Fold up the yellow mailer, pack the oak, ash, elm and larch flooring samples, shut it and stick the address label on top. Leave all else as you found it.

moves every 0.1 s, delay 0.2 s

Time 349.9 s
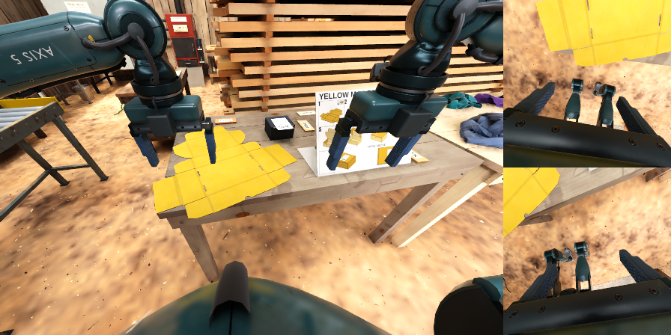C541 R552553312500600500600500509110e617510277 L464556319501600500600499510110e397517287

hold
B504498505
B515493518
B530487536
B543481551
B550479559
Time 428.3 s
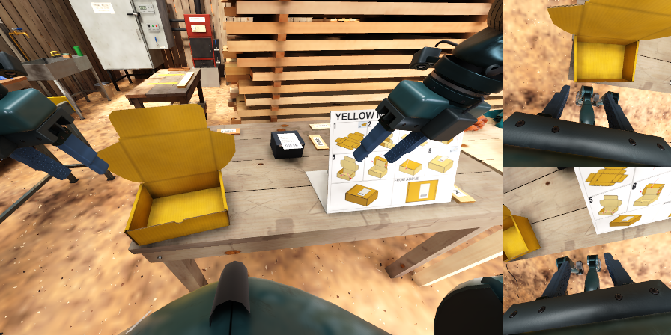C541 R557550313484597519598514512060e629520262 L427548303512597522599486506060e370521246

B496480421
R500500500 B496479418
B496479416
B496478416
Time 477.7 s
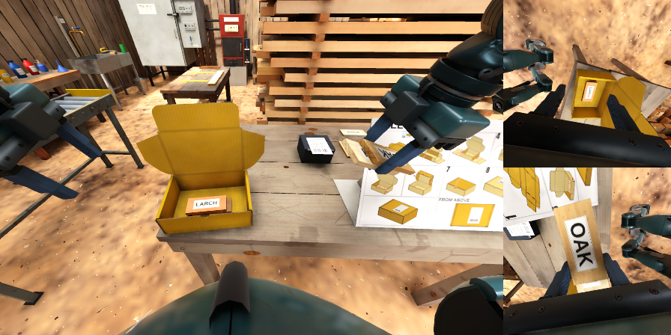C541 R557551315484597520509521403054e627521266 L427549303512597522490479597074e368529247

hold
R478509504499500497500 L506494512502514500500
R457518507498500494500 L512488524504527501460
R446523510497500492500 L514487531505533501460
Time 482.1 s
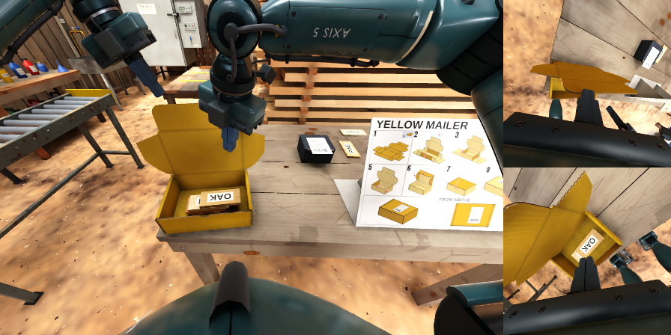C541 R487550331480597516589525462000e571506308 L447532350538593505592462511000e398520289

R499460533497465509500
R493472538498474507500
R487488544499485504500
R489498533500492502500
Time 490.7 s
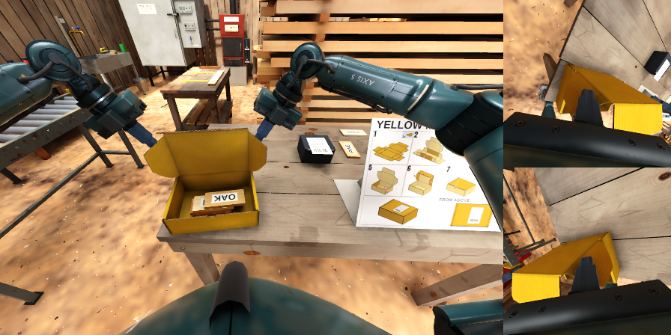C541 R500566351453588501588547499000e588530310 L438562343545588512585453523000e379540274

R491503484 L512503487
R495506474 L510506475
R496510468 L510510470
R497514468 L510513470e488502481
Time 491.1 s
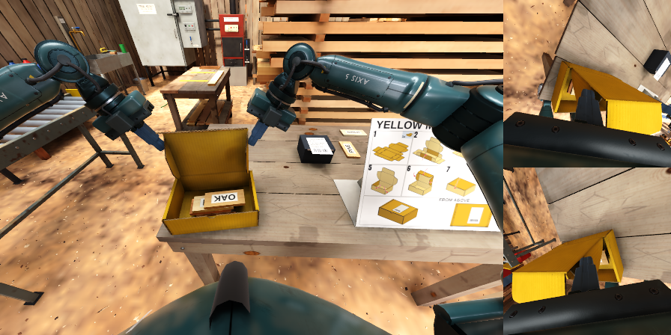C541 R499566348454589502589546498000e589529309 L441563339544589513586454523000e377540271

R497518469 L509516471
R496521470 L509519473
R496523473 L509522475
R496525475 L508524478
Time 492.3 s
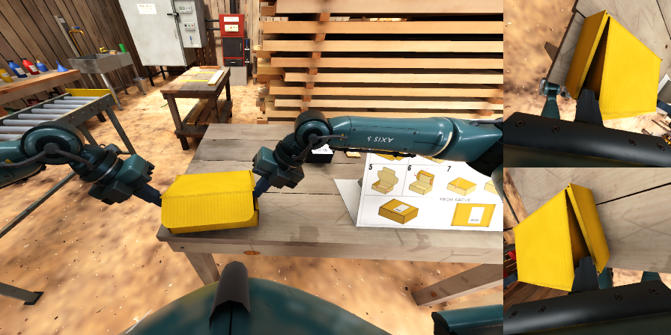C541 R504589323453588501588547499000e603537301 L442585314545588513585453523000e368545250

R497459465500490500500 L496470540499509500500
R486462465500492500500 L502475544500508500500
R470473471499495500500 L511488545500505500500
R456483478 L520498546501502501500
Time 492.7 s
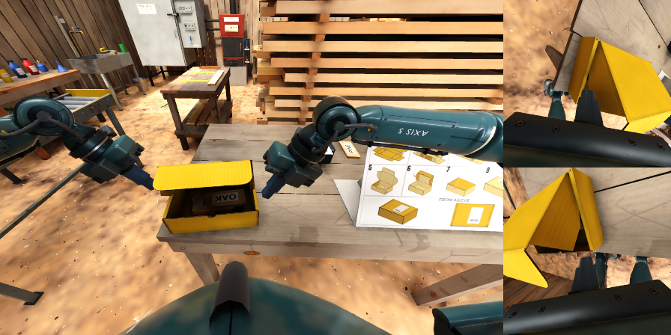C541 R506576312453588496588547509000e605531299 L438576327547588507587453514000e373544263

R447492486e449483527 L530505538
R448496491500500500500e448485523 L539507528
R467499495e467492513 L546508513
R488501498 L548508502
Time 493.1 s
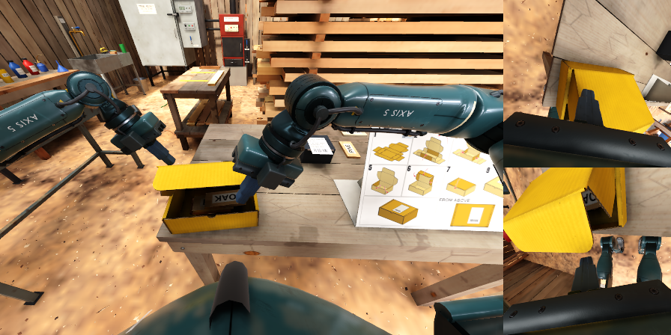C541 R487569303453588494588547511000e585525309 L448575344547588505588453511000e384544280

L532505497
hold
hold
L499500500
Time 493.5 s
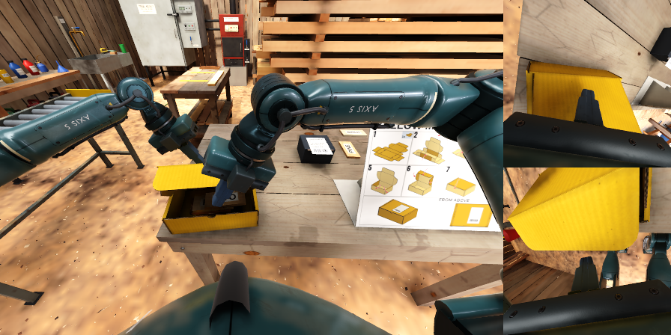C541 R482570302453588494588547511000e582524311 L463578345546589506588453511000e390545286

L501501499
R500503500 L502507491
R499506500500501500500 L504513484500501500500
R499513502 L503513485
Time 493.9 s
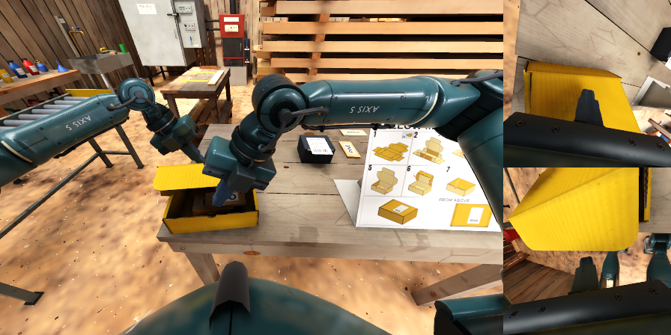C541 R482570302453588494587547511000e582524311 L463579344546588506588453511000e389546285

R499518504 L502510490
R499521507 L501508494
R499520511 L501508495
R498519514
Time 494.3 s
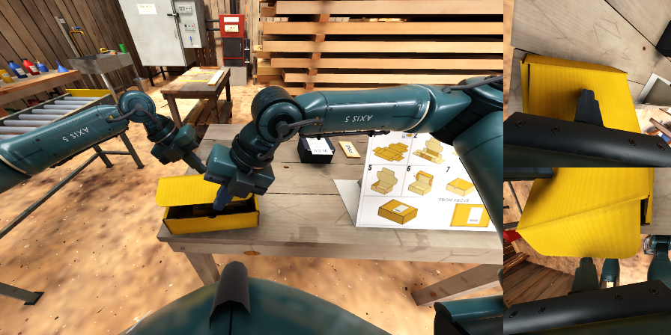C541 R481576303453588494588547510000e582528312 L464582340546588507588453510000e387548283

R498518515
R498515516
R498513515 L500503498
R499510515
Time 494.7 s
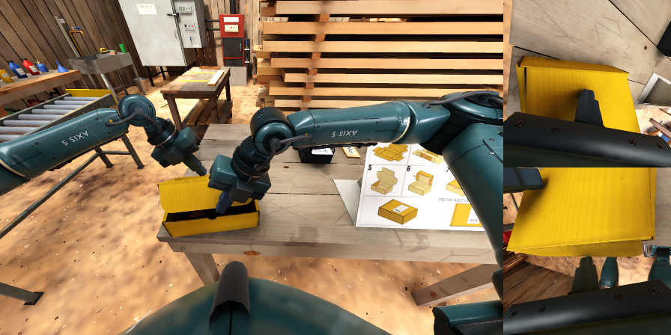C541 R481584308453588494588547510000e581533312 L464583339546588507588453510000e387548282

R499508514
R499505510 L500503499
L501504497
R500502501 L501506496
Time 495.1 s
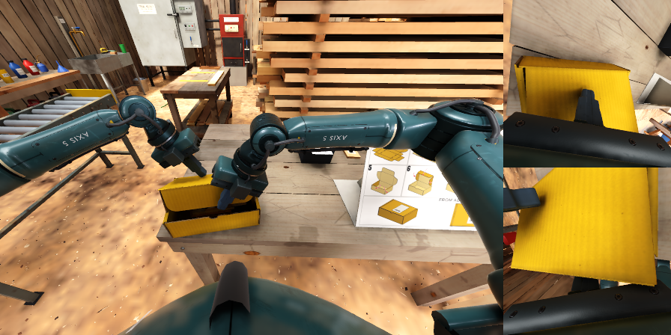C541 R480588313453588494588547510000e581535313 L464584339546588506588453510000e387548282

R500502499 L501508496
R500501497 L501511495
R501499494 L501513495
R503495488e504491498 L501514496
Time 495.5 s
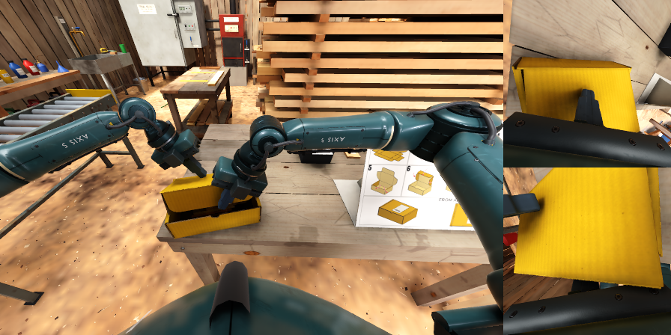C541 R480589313453588494588547510000e581536313 L464585339547588507588453510000e386549282

R506490482e506489497 L501512498e499501499
R511487481 L500511499
R514485482 L500509500
R517485485 L500510501
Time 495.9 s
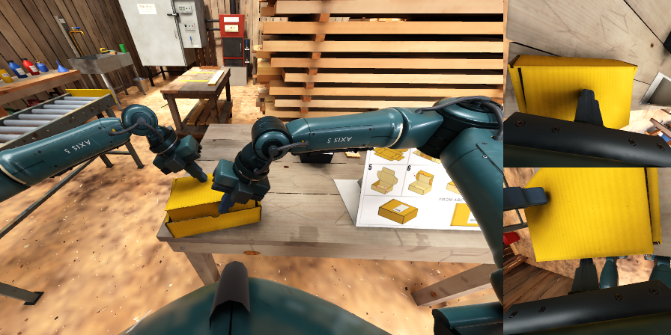C541 R483585306453588495588547510000e584532312 L465589337547588506588453510000e386549281

R518484488 L500510501500500500500
R519484489
R517485490 L500502501
R511491493 L499494500
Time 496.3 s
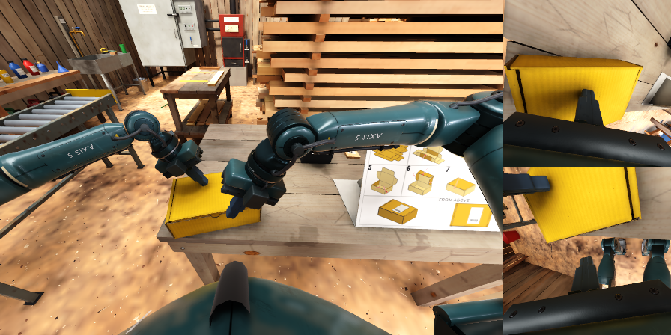C541 R490578301453588495587547510000e591529308 L465591337547588506588453510000e386551281

L497484498
L491471496
L487465495
L489476497
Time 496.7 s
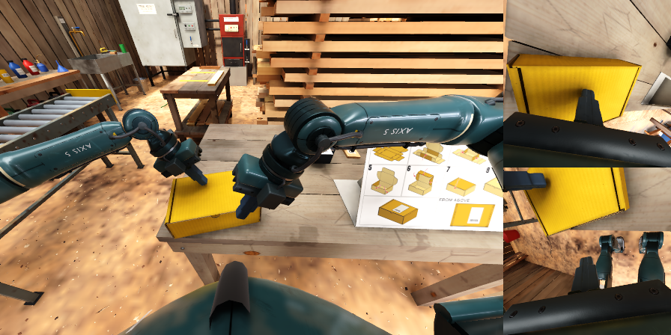C541 R493576299453588494588547510000e594528306 L463585336547588506588453510000e385548280

L496492499
hold
L500500500
hold
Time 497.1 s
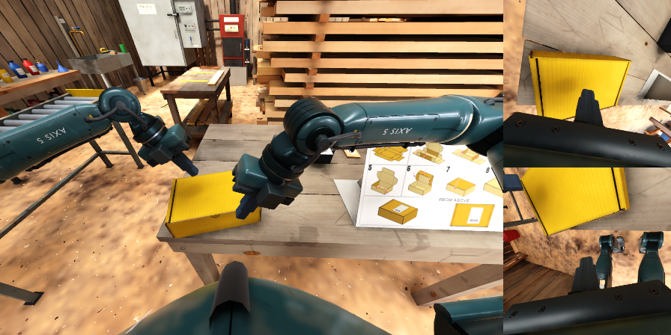C541 R493576299453588494588547510000e594528306 L460579335547588506588453510000e383546279

L500500500 B500497501
B499492503
B498485506
B497479508
B497474510
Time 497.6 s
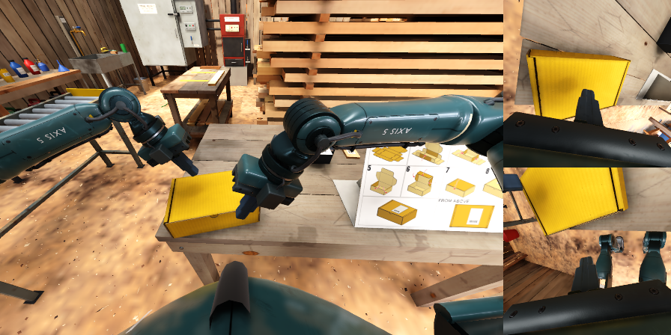C541 R493576299453588494588547510000e594528306 L460579335547588506588453510000e383546279

B496470511
B496466512
B496464513
B496464514
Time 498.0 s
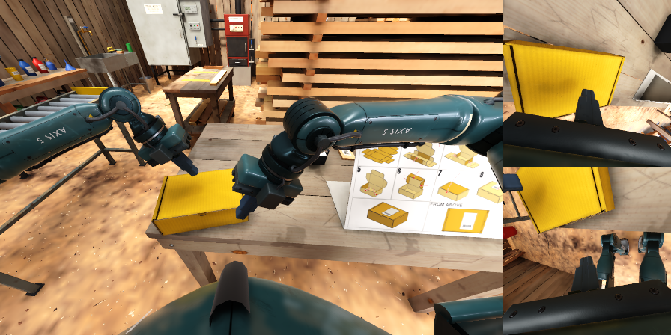C541 R493576299453588494588547510000e592528306 L460579335547588506588453510000e382546279

B495464514
B495465513
B496468512
B497472510
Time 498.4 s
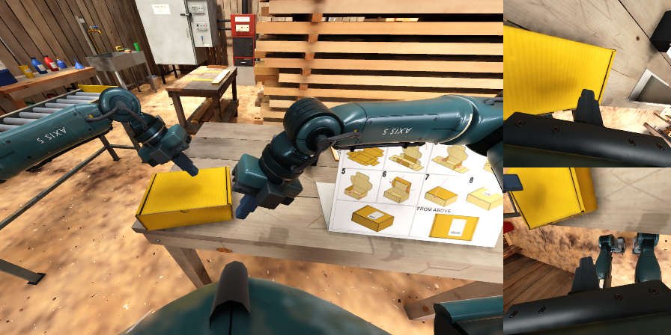C541 R493576299453588494588547510000e592528306 L460579335546588506588453510000e381546279

B497476509
B498481507
B498487505
B499494502
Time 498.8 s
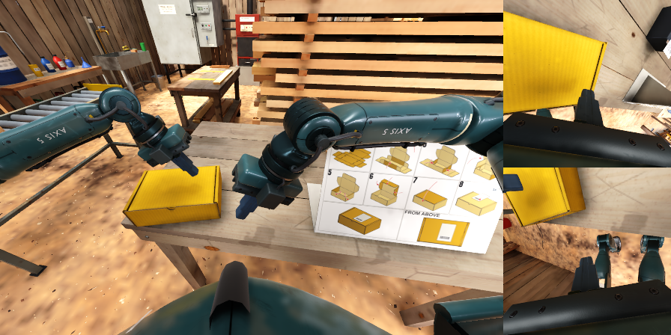C541 R493576299453588494588547510000e594528306 L460579335546588506588453510000e383546279

hold
hold
hold
hold
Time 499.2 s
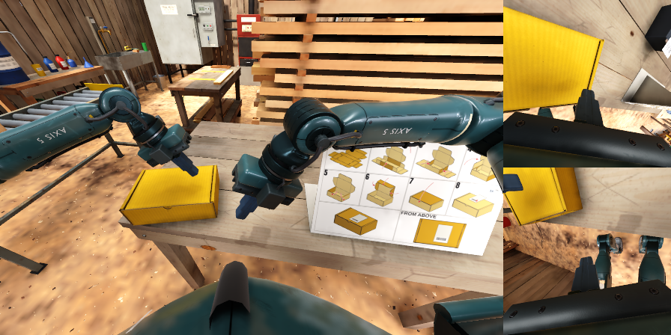C541 R493576299453588494588547510000e594528306 L460579335547588506588453510000e383546279

L507502509500498486530
L515502517501495471500
L527499518500492465500
L541493513499491465500
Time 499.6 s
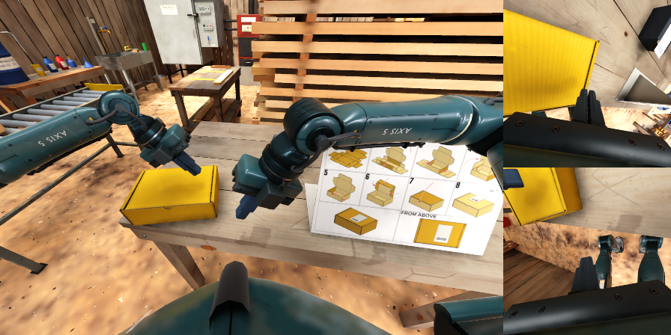C541 R493576299453588494588547510000e594528306 L464579339568573509572432513015e382551276

L554489511498489466500
L558487510497487467500
L560487512496485469500e521532507
L561488515495484472500e527529512
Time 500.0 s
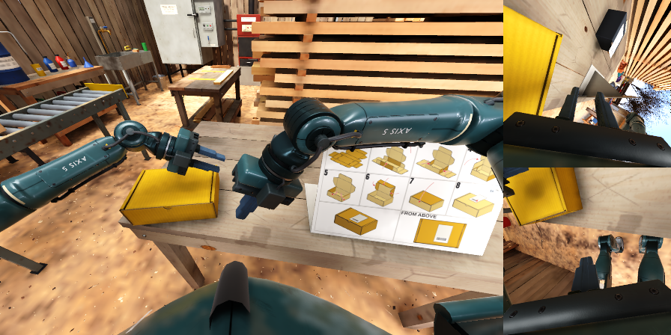C541 R493576299453588494588547510000e594528306 L484576344590539519534409523030e386565276

L560493520494484477500e532520519
L554497523494485484500
L543502523494487492500
L533505520495490498500
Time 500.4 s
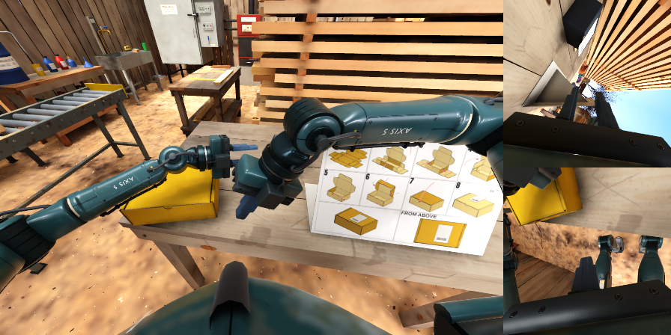C541 R493576299453588494588547510000e594528306 L508573353592511538497406534030e399573284

L524508518496493503500
L518509519496495507500e525428530
L519514527495495513500
L523519530494495518500
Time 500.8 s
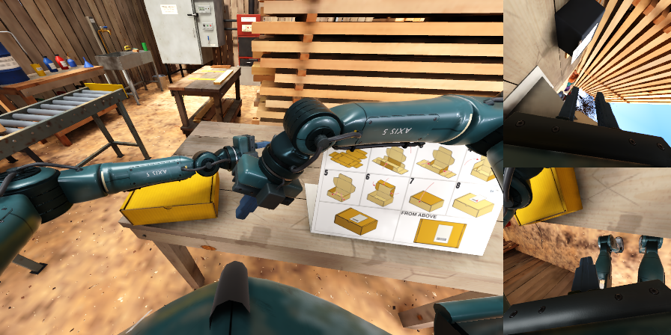C541 R493576299453588494588547510000e594528306 L519575361587515547494408540030e408549298

L516512523497496514500
hold
hold
hold
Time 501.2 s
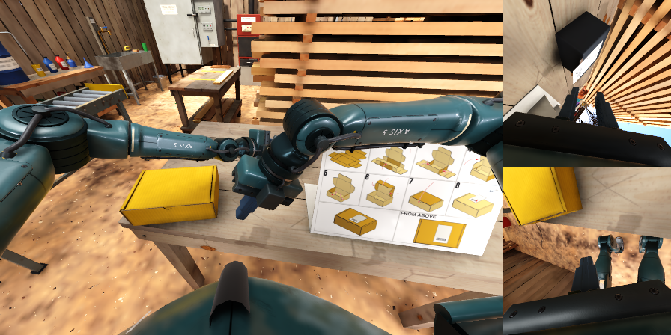C541 R493576299453588494588547510000e594529306 L526580369580532550507411545030e424533304

hold
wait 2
L501500499
hold
hold
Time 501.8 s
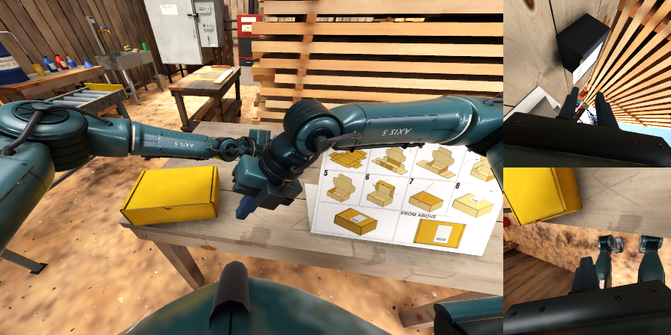C541 R493576299453588494588547510000e594529306 L526580369580532550508411544030e424532304

hold
L506511500506499499500
L512521500513498498500
L517525500516498498500
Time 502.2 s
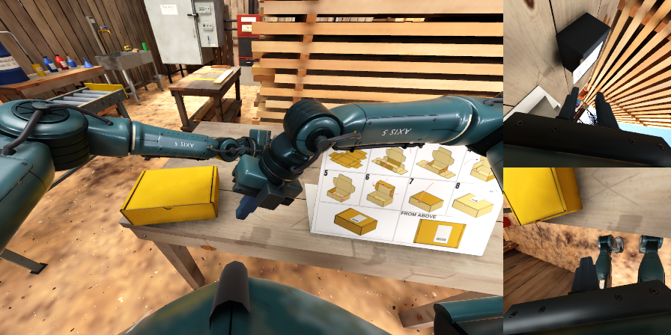C541 R493576299453588494588547510000e594529306 L528583369580528553506408539030e425533304

L517521503516498497500
L520515509513499498500
L522510516509499499500
L518504515
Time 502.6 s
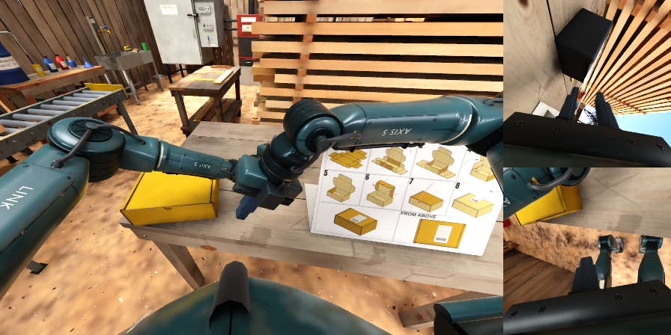C541 R493576299453588494588547510000e594528306 L536591372579514559503402519030e435543306

L511502509501500500470
hold
L501500501
hold
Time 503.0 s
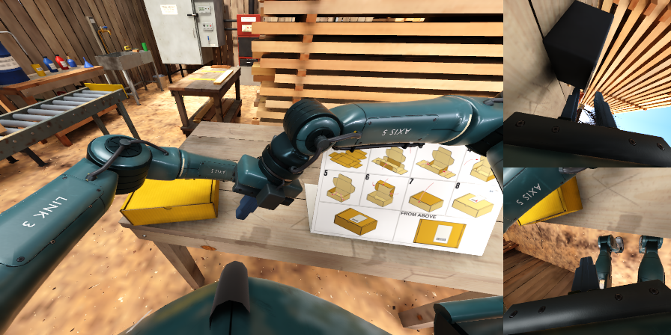C541 R493576299453588494588547510000e594528306 L540592375579513560503402517017e442548306

hold
hold
L500500500499500500500
L500498501493500501500
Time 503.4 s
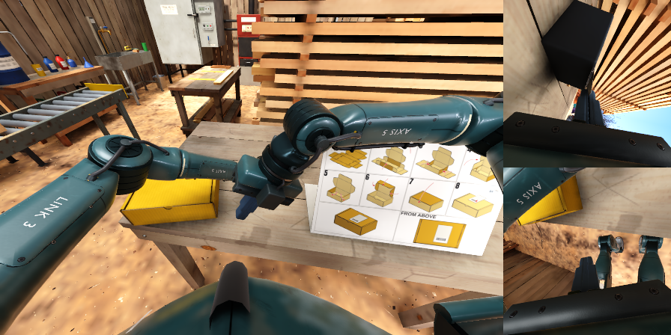C541 R493576299453588494588547510000e594528306 L540591375579512560502402517000e442548306

L500493502486500502500
L501481506476500504500
L502467510469500505500
L503451517471499504500
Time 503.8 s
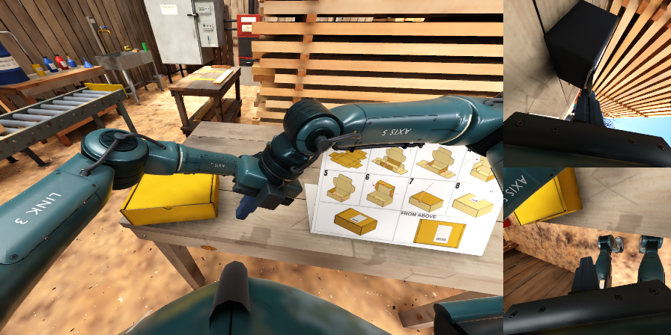C541 R493576299453588494588547510000e594529306 L540589376579527555505407537000e441542306

L500450518477499504500
L484455510483500503500
L466466499488501501500
L449482490494500500500
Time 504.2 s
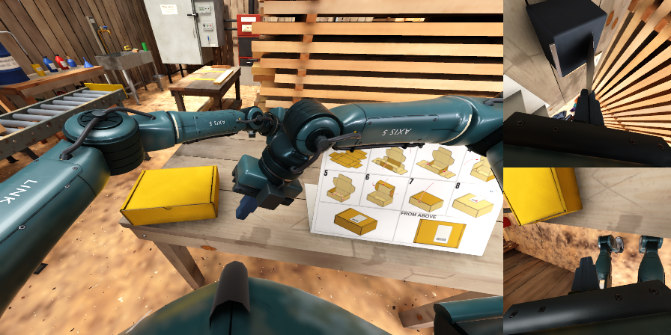C541 R493576299453588494588547510000e594529306 L536567381577549541509428568000e442534306

L442495482497500500500e440484489
L440501476
L440502474498500500500
L440502473
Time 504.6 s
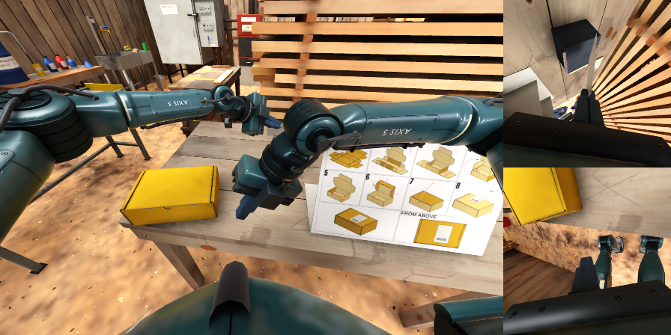C541 R493576299453588494588547510000e594528306 L515564375577551540509430571000e419527301

R498500503500501500500 L441503471
R489501519498504499500 L442502469
R479502536496507498500 L443502468499500500500e451502461
R474502546495509498500 L444502466499499500500
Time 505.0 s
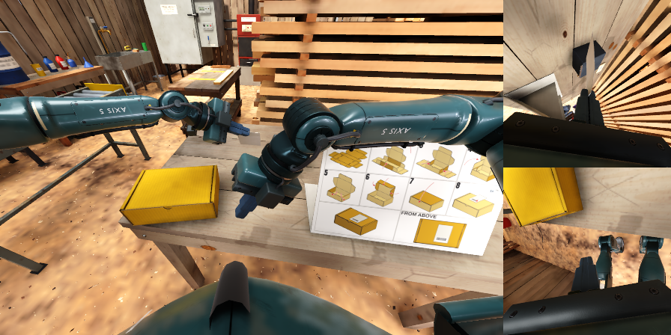C541 R490576304454588494588547506000e592529307 L487564361576551539509431572000e395527289

R473502547496510498500 L445502463500498500500
R473502546496509498500 L447500462502494500500
R473502547496509498500 L447500463503490501500
R473502547496510498500e463499509 L446500465502486501500
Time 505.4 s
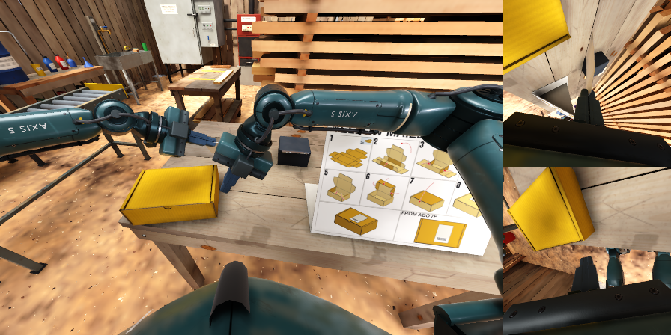C541 R479577324456590494590543491000e579530313 L464564346573550545504430571000e376528268

R473502547496510498500 L448501469501485500500
R473502547496510499500 L468502481500490499500
R475502544496509499500 L488502493
R485502528498506499500
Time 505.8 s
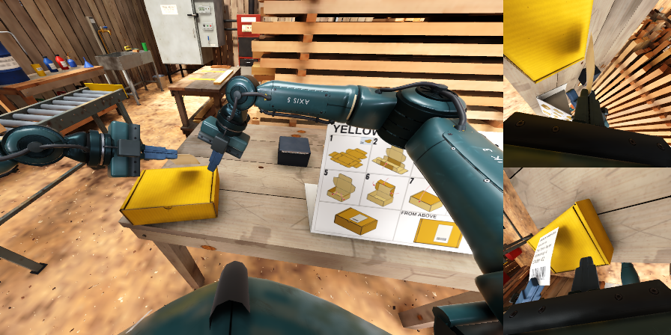C541 R469578341458590494589540478000e562531316 L447564336565550558492429570000e367532244

hold
hold
hold
hold
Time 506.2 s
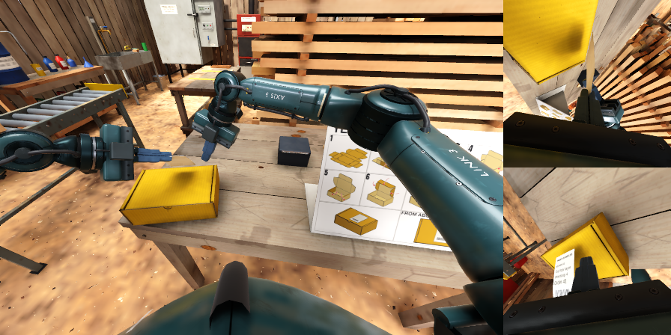C541 R465578348458591495588539472000e554532316 L446565336565550558492429570000e366532243

hold
L500500501
L499500501
hold
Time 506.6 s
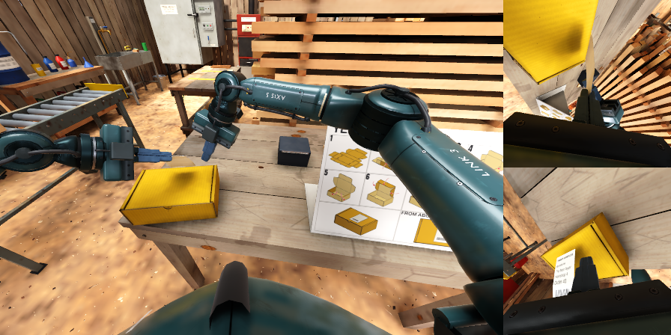C541 R465578348458591495588539472000e554532316 L446565336565550558492429570000e366532243

hold
hold
L500511500
R497501501 L499520499500499500500
R484506501 L500522497
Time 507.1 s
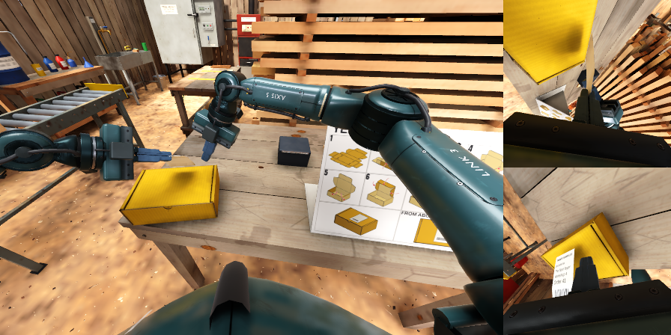C541 R465578348458591495588539472000e555532316 L446565336565550558492429570000e366532243

R470511501 L500518495
R464516501 L501519490
R464519501 L502521486
R469523498 L502522485
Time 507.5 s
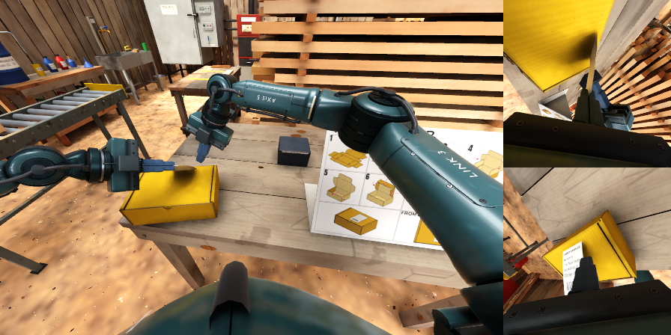C541 R454582348458591495588539472000e544534316 L446575334564550558491429570000e366535242

R474526496 L501523486
R484526498 L501521489503500500500
R494523500 L502517492505500501520
R500514501 L502509495504500501500
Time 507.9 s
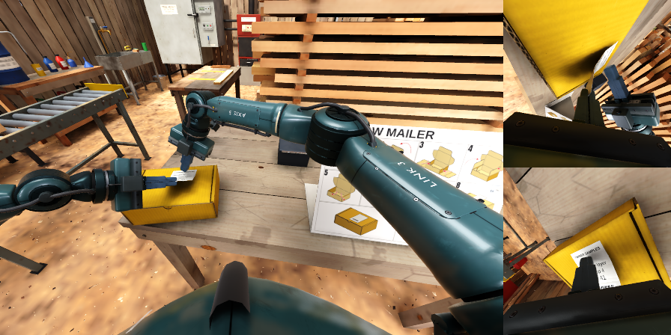C541 R444591347458591495588539473000e532540313 L447584329564550559491429570000e365538239

L501504497501501500500
L501502497
hold
hold
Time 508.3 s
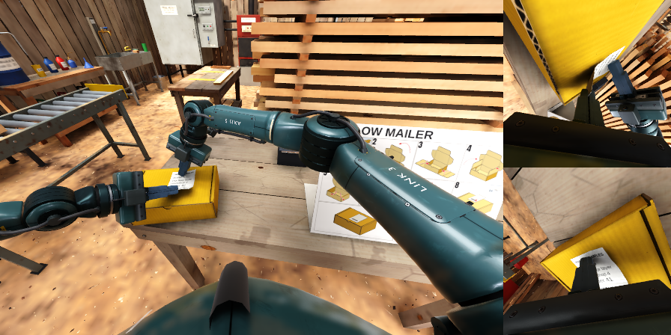C541 R443593348457590495587540473000e532541313 L447587327563547561492425566004e365538239

hold
hold
hold
hold
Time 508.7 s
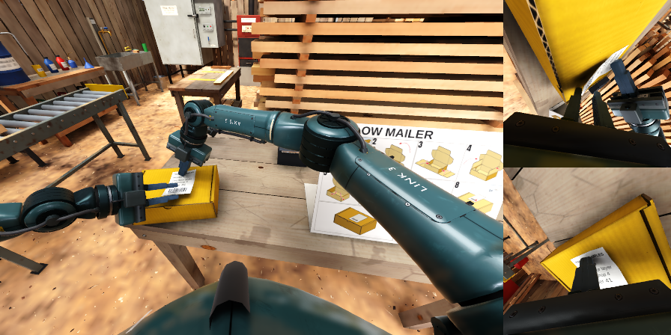C541 R443593348457590496587540473000e532541314 L447587327564547561492425566020e365539239

L500499500
L501490490
L502481481
L501485484
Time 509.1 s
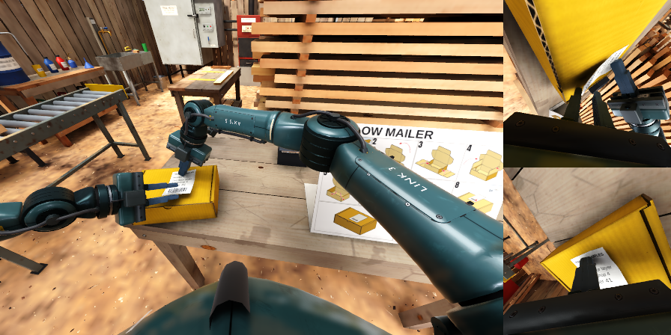C541 R443593348457590496587540473000e532541314 L447586326564548561492426566020e365539237

hold
hold
L500501502
R500511500 L497500501499500500500
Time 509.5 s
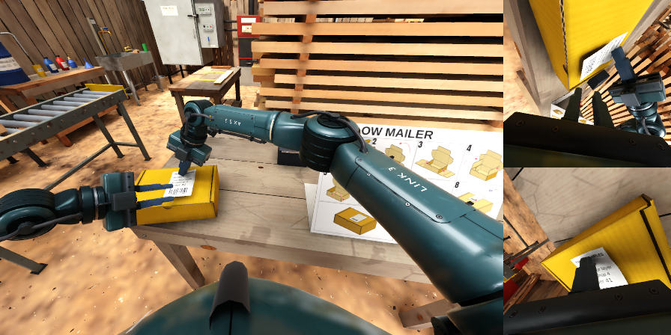C541 R443593348457590496587540473000e532541314 L448581321564547561492425566020e364540232

R501504499 L484496498496500504500
R501496496 L470492495492500507500
R502493482 L464490491490500509500
R504495469 L463489490490500509500
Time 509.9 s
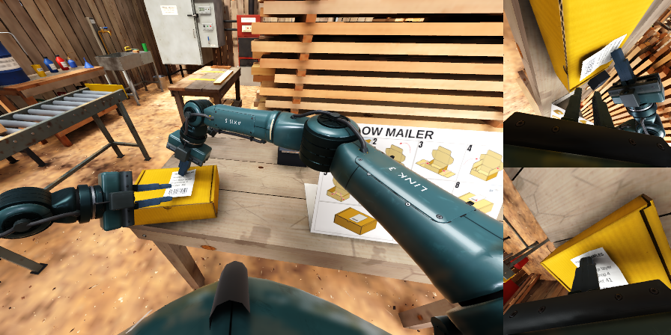C541 R444592347458591496588539473000e533540313 L442579319561554558496429571020e365541226

R504506476 L463489490490500510500
R502516490 L463490490490500510500
R500514498 L462490491489499509500
R500509499 L464490491490499509500
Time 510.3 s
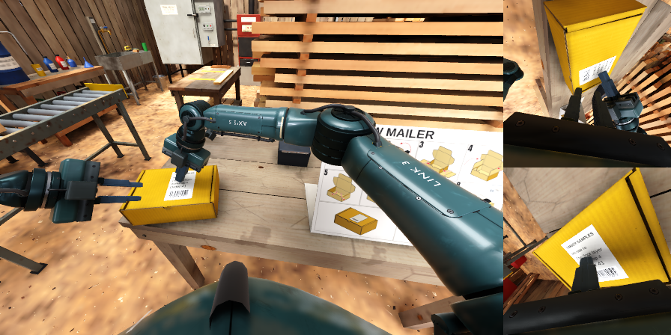C541 R445593338458591496588539473000e538539315 L428575315554568550504439579020e365543219

R500500498 L476495495494500506500
R501491494499499499500
R502488481
R504492471e512487502
